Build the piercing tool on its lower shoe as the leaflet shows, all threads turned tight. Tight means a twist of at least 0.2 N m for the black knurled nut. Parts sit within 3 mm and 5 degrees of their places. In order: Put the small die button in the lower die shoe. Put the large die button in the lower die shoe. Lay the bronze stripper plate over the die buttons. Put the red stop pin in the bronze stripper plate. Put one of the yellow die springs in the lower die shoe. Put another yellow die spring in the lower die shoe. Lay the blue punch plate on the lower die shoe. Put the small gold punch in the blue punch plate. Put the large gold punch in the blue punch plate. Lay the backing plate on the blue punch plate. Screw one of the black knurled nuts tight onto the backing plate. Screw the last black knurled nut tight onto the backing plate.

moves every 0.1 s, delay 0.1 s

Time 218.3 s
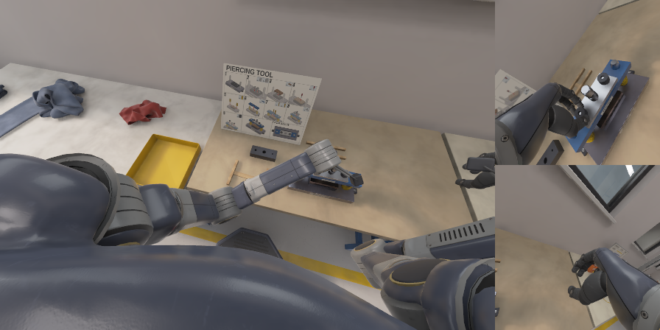C562 R636589294524594524565466568027t515526624i524568625m506568626r491540566l479539560e584621246 L568637323500600500434500425013t525467623i524436625m504442624r490459557l479460552e483618282 E514562

L502497497t495492498i499505499m501503499r500500501
Lt500501500i500499500m500499500l500500501
Lt500502500i500498500m500498500l500501500
Lt500503500i500497500m500497500
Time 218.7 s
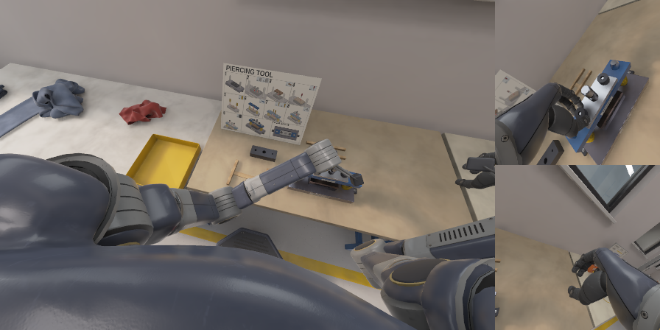C562 R636589294524594524565466568027t515526624i524568625m506568626r491540566l479539560e584621246 L568636323500600500433500426017t526469623i524435626m503439625r490458557l478459552e483618282 E514562

Lt500503500i500496500m500497499
Li500498500
hold
hold
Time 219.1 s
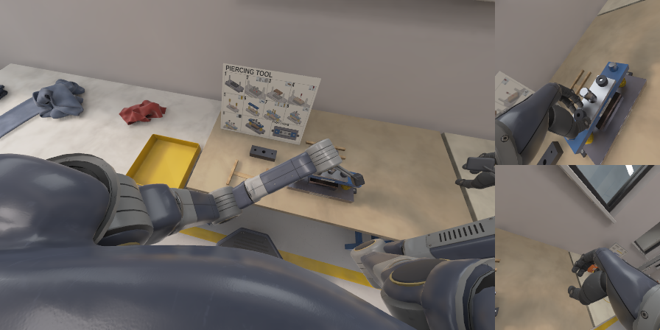C562 R635590294524594524565466568027t515526624i524568625m506568626r491540566l479539560e584621246 L569636323500600500433500426023t526472623i524431626m503435624r490459557l478460551e482618282 E514562

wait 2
L498499500
L497499499
Lt499501500m500499500r500501501l501500501
Lt496501501m501499501r500501502l501501503
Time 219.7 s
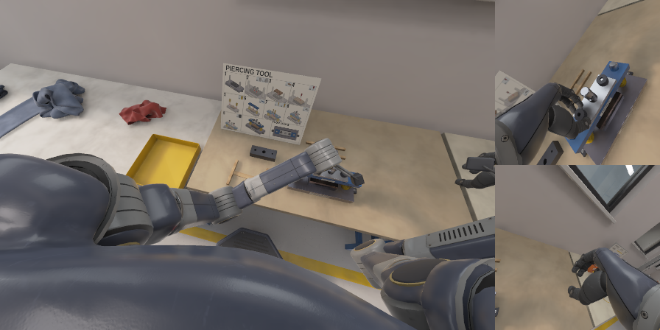C562 R635590294524594524565466568027t515526624i524568625m506568626r491540566l479539560e584621246 L568636323500600500433500426023t526472623i524431626m503435624r490459557l478460551e482618282 E514562

Lt496501500l500500502
Lt496501500m501499500r500500502l500500502
L498491500500499500500t496507500i500494499m501492500r500500502l500500502
L496477499500497498500t495508500m501492500
